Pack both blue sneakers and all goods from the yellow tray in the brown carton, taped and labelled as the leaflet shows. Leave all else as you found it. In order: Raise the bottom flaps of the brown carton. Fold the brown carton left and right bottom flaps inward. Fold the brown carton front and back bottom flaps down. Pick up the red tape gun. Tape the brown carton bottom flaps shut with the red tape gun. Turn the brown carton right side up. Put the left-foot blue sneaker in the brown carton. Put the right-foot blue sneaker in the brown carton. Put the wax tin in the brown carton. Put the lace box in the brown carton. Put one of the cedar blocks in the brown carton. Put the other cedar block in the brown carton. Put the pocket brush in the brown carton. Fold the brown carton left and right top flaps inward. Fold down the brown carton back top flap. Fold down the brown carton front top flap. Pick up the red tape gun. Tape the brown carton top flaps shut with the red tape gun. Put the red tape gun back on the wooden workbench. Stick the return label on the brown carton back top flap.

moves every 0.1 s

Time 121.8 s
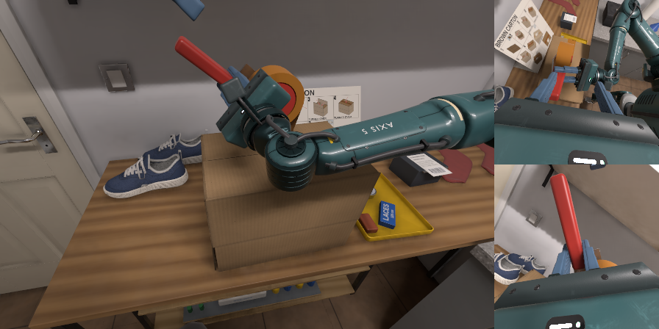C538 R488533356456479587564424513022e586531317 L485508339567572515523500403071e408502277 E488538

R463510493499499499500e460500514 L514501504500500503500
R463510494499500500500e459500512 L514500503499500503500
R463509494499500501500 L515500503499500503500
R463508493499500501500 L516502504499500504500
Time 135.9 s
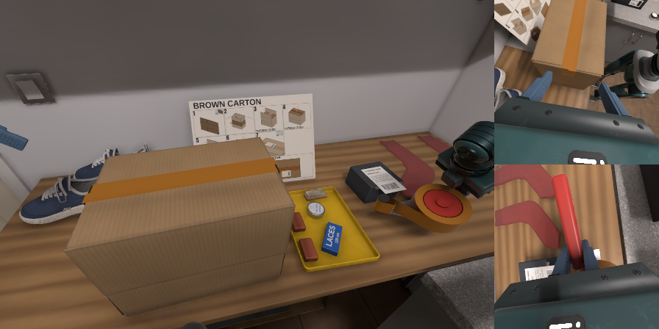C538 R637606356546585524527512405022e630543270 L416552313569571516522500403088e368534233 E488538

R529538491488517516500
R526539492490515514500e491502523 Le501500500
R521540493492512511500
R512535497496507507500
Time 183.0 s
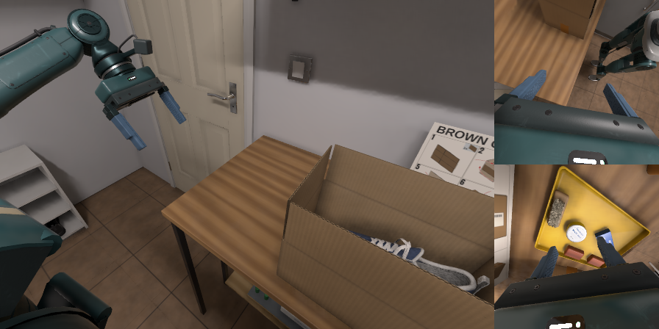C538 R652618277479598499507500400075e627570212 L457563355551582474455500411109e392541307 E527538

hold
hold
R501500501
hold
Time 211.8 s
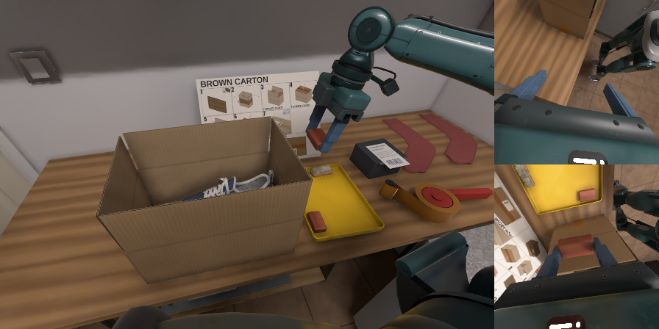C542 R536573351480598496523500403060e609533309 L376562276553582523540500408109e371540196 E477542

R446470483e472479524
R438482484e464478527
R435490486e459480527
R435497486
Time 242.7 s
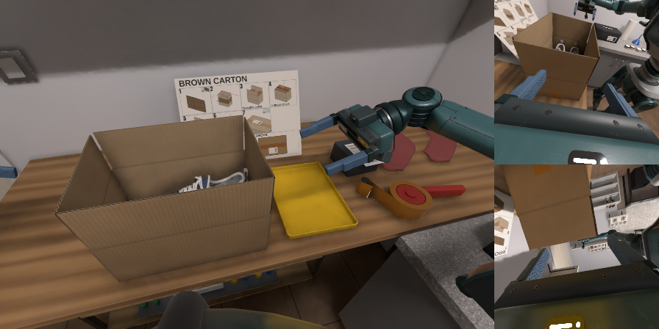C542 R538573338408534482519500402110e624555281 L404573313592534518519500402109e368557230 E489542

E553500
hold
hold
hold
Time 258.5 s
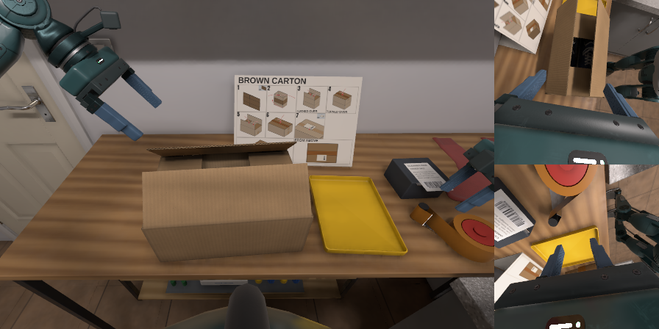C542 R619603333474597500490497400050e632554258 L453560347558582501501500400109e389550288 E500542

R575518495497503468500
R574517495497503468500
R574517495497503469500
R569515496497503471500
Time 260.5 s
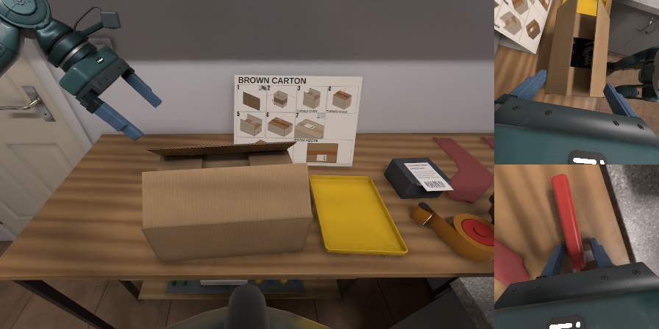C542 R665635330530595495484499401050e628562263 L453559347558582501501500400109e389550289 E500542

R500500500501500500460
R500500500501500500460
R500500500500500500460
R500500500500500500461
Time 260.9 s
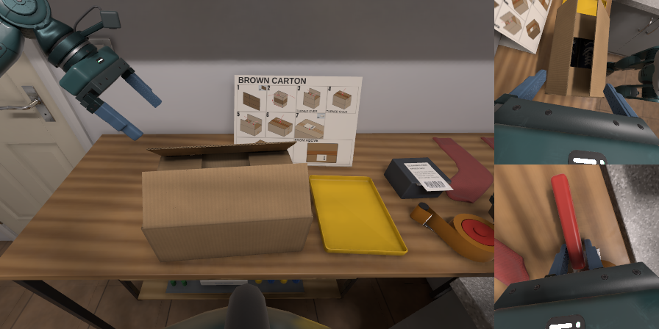C542 R665635330530595495484500401026e628561262 L453559347558582501501500400109e389550289 E500542

hold
hold
hold
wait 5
R500481500
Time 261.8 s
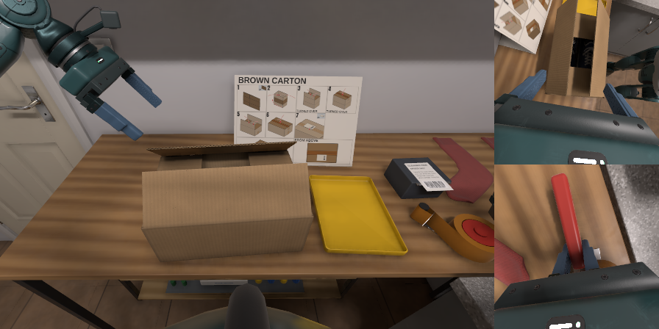C542 R665635330530595495484500401022e628561262 L453559347558582501501500400109e389550289 E500542

R501463501501499499500
R502455504505497496500
R502460506510495493500
R503468510515493490500
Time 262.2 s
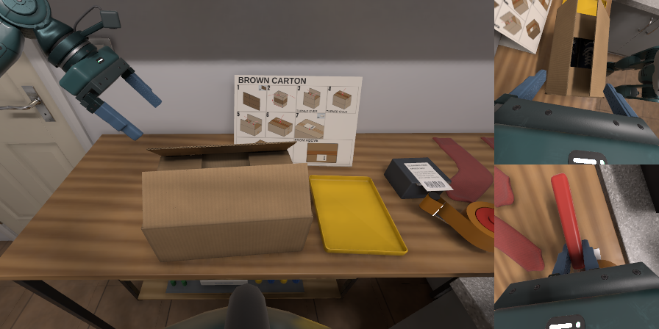C542 R666620331537593504489509401022e632554256 L453559347558582501501500400109e389550289 E500542

R502475512518491489500
R501477513520491490500
R500475513521491491500
R499474514520491491500
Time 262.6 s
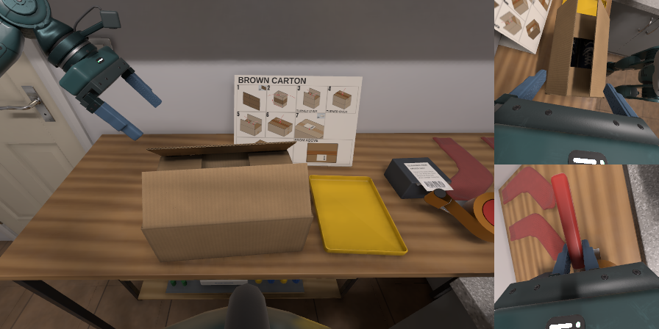C542 R667610337549580535504538408022e635546244 L453559347558582501501500400109e389550288 E500542

R498473514520490491500
R498473514520490490500
R499472512519490489500
R499472512518490488500
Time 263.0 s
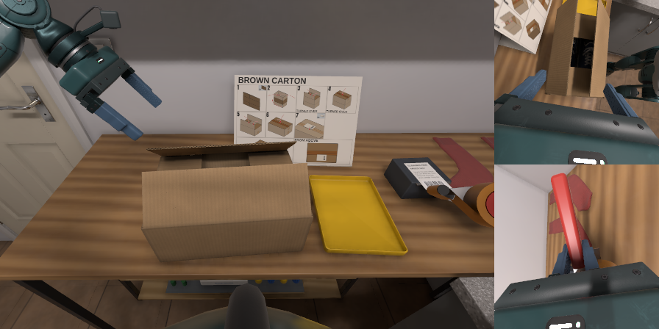C542 R666598343553557563525561425022e636539238 L453559347558582501501500400109e389550289 E500542

R499471512518490488500
R497471513519490489500
R498468513519490489500
R497468513519490490500
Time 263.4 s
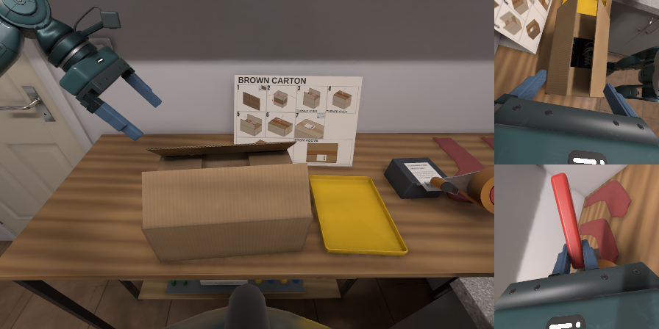C542 R665586349549527583546572449022e636537235 L453559347558582501501500400109e389550288 E500542

R497466513520489491500
R496466513520488491500
R496466513519487491500
R496467512518486490500
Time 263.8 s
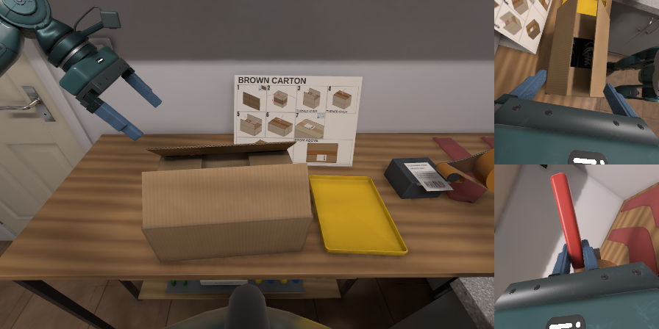C542 R664572354535496594562575480022e636539236 L453559347558582501501500400109e389550289 E500542

R496470509516486490500
R496482505510491494500
R498493501504497498500
hold
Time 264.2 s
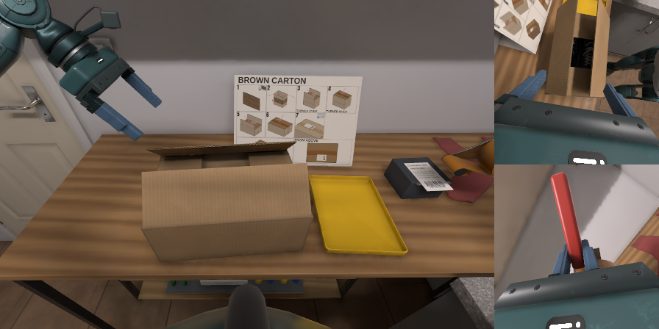C542 R663565357521478595571571500022e636541239 L453559347558582501501500400109e389550288 E500542

hold
hold
B500503501
B499508502
B498514503
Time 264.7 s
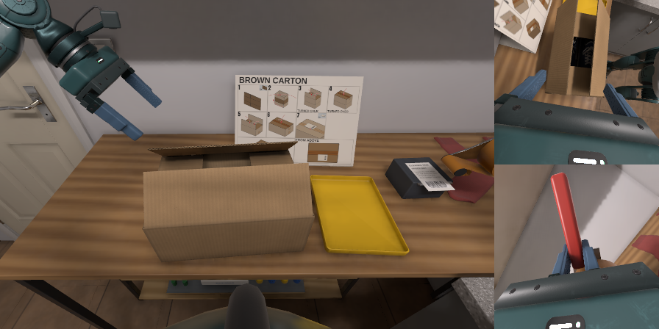C542 R663565357521478595571571500022e635541238 L453559347557582501501500400109e389550288 E500542

R498497500 B497519504
B497524506
B496528507
B495532507
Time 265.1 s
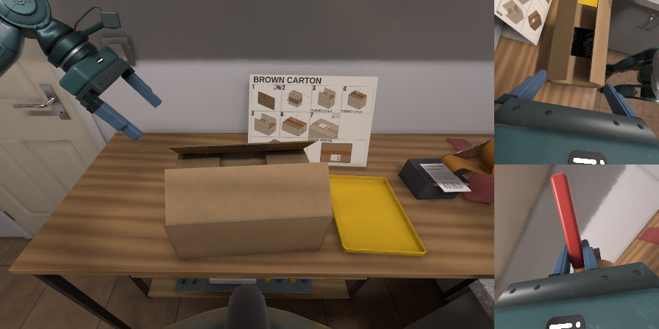C542 R663565357521478595571571500022e636541239 L453559347558582501501500400109e389550288 E500542

B495534508
B495536508
B495536509
B495536509
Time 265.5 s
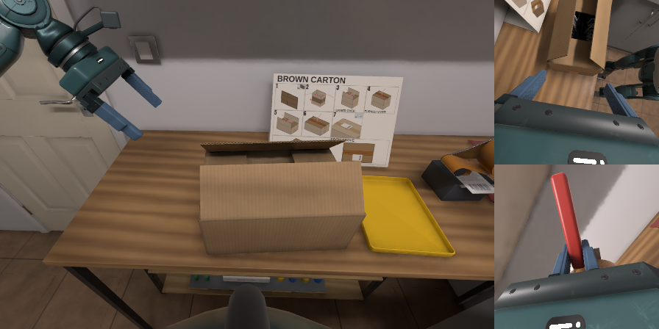C542 R663565357521478595571571500022e636541238 L453559347558582501501500400109e389550288 E500542

B495536508
B495534507
B495531507
B496527507
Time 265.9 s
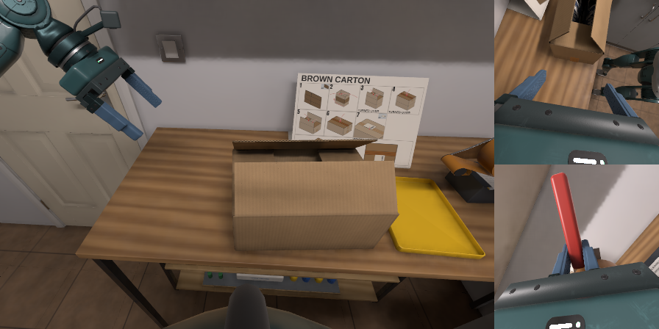C542 R663564357521478595571571500022e636541239 L453560347558582501501500400109e389550288 E500542

B497523506
B497519504
B498513503
B499507502
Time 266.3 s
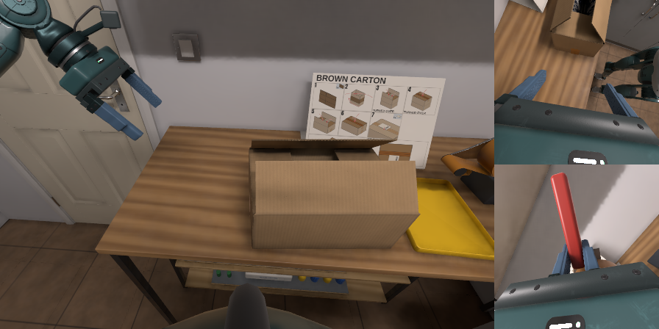C542 R663564357521478595571571500022e636541239 L453560347558582501501500400109e389550289 E500542

hold
hold
hold
hold
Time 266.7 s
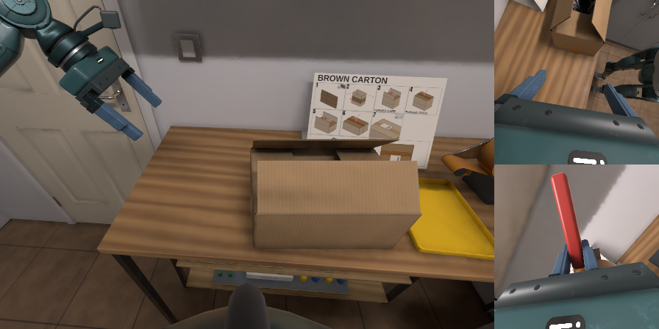C542 R663565357521478595571571500022e636541239 L453559347558582501501500400109e389550288 E500542

hold
hold
hold
E495498
E478493
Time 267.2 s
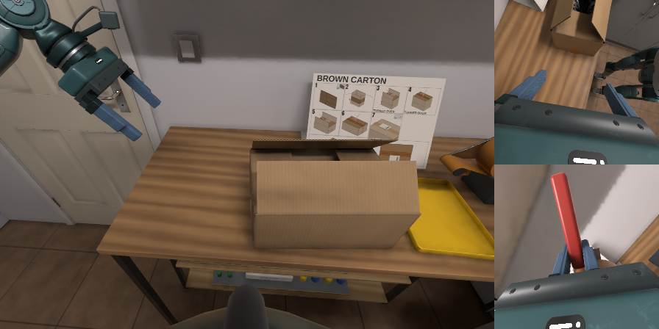C542 R661565359520478595571571501022e636542240 L452560346558582501502500400109e388550287 E499542

E459486
E450483
E460487
hold
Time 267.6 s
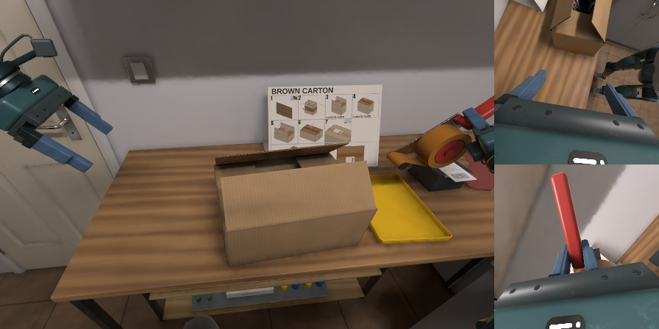C538 R636566385503478598569571514022e632543264 L432561335556582512520500402109e380551265 E489538

hold
hold
hold
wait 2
R498505499500500502500 L524503506
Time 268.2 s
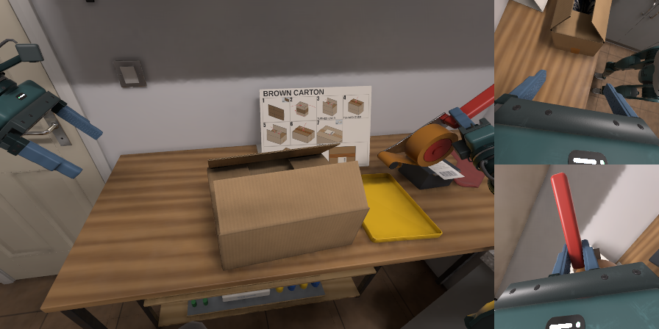C538 R632566387501478598569571515022e631543266 L430561334556582513522500402109e379551263 E488538

R495511499500500503500 L549506513
R495515500499500504500 L562508516
R495514500499500503500 L560507516
R494512498500500503500 L559508515500500500500
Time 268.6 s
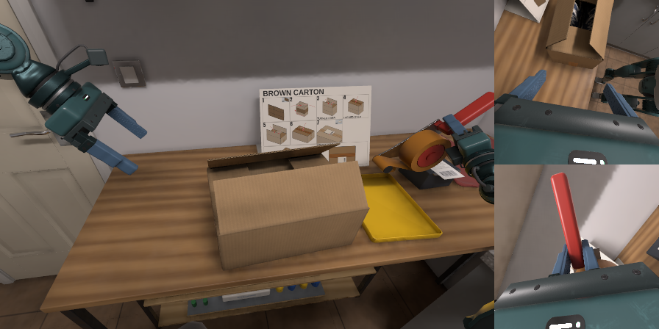C538 R630572387502480598566574514022e631545267 L453564340556582512522500402109e388553274 E488538

R494513498500500504500 L559507515e532499529
R495514499499500504500 L559508516e534495528
R495514499499500503500 L559507516
R494513499500500503500 L559507515
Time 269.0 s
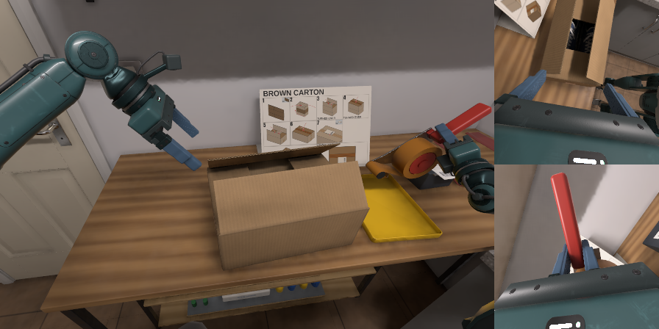C538 R628578386503480598563577514022e630547269 L478567347556582512522500402109e403552287 E488538

R494513499500499504500 L558509514
R494512499 L550516513
R493511499499500503500 L542523510
R490511499499500503500 L536526508
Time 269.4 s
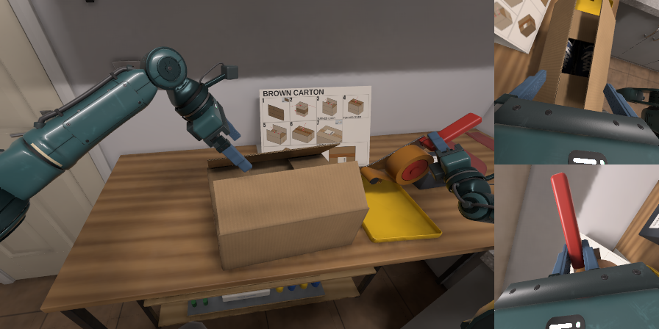C538 R625584386503481598560579513022e629549271 L500574352556582512522500402109e420553294 E488538

R490511498500500503500 L533527507500500500493
R491511498500500503500 L527528506
R491511498 L519528505500499500486
R488508498500500502500 L509526502
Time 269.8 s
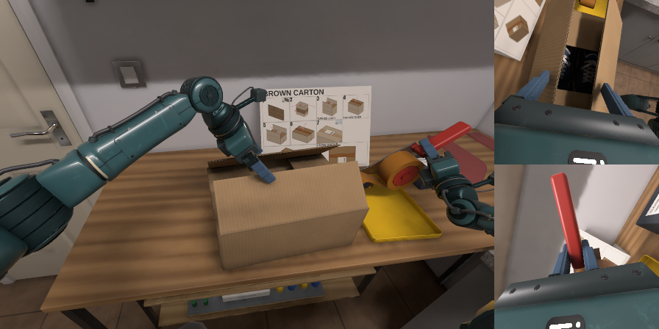C538 R621589385504482598557581513022e629552272 L512586355556582512522500402093e430558296 E488538

R487507497 L503525500500500500490e501509498
R487506497 L500525500
R486505497 L499523501500500500494
R485505498 L499523500
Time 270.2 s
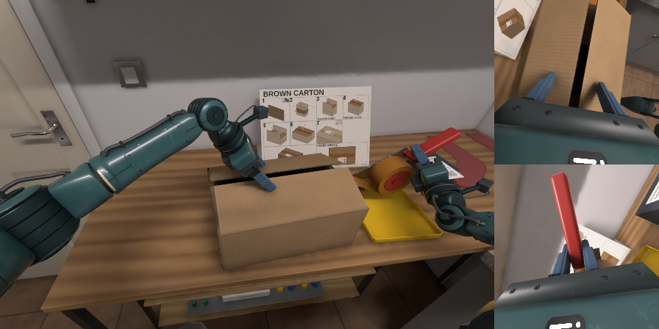C538 R616592384504482598556582513022e628553273 L513594355556582513522500402078e430562295 E488538

R486504498 L499522500499500501494
R487502498500500501500 L498522500499500501500
R487500498 L498520500
R488500498 L498516500
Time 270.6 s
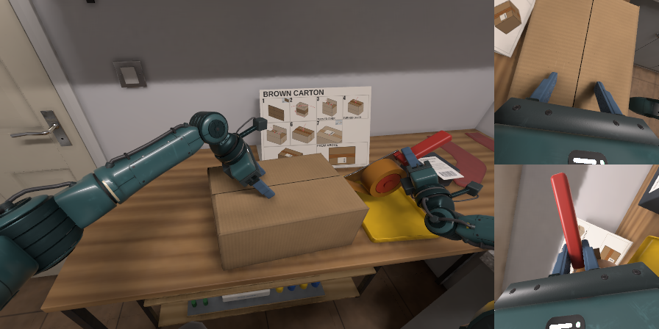C538 R610593383504482598556582513022e628555274 L513601355557581513522500402071e430565295 E488538

R490500499
hold
R494501501
hold
hold
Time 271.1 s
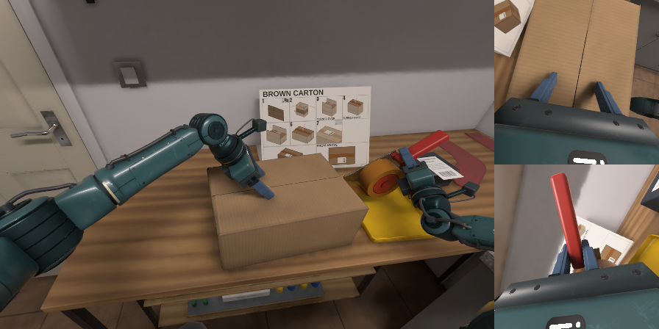C538 R608593382504481598558581513022e628555274 L513601355557581513522500402071e430566295 E488538

R495492500 L499510500
R494483499499499502500
R493477499499499501500
R493476500500499501500
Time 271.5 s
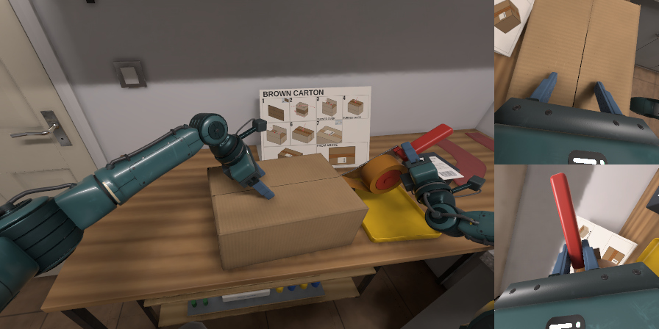C538 R608587382504481598560579513022e629551272 L513601355557581513522500402071e430566295 E488538

R492475500501499500500
R492476500500499499500
R493473500501499497500
R492469500502499494500
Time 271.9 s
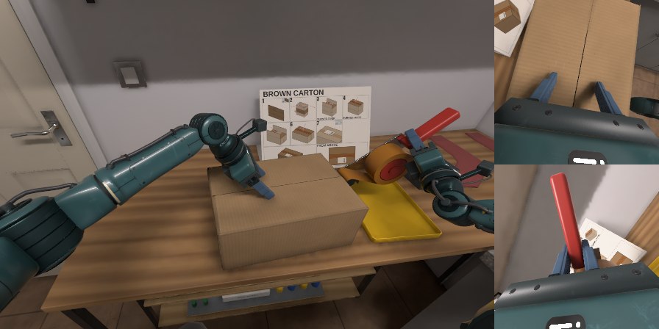C538 R606576382502479598565575514022e630547269 L513601355557581513522500402071e430566295 E488538

R486467498502499489500 L499510500
R479467496503500484500
R469472495504500482500
R463479494505500482500
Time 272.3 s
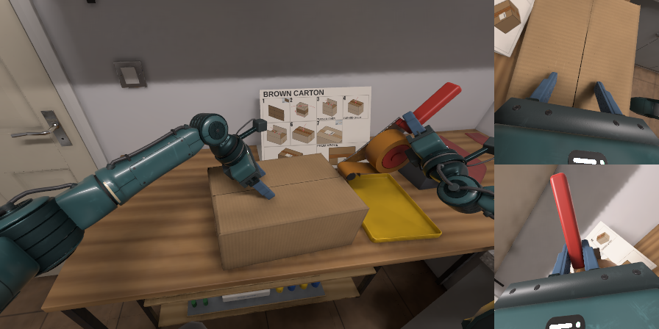C538 R598563380497475597579558517022e631543267 L513601356557581513522500402071e431566295 E488538

R462488494504499482500
R465493494504499482500
R466493494504500482500
R462494493503500481500
